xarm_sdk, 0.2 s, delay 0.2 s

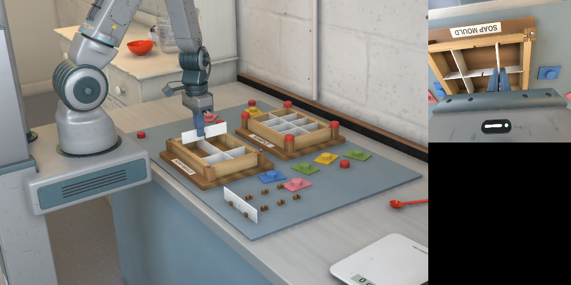R 412 60 98, 1 0 -100, 4 100 0, 2. Base. Camera -344 -1343 742, 46 80 -39, 85 -52 -5
arm.set_servo_cartesian([412.3, 59.7, 97.5, -180.0, 0.5, 177.7])
arm.set_gripper_position(16)
base.move(0.0, 0.0, 0.0)

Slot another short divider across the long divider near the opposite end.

arm.set_servo_cartesian([412.5, 64.4, 97.4, -180.0, 0.5, 179.3])
arm.set_gripper_position(0)
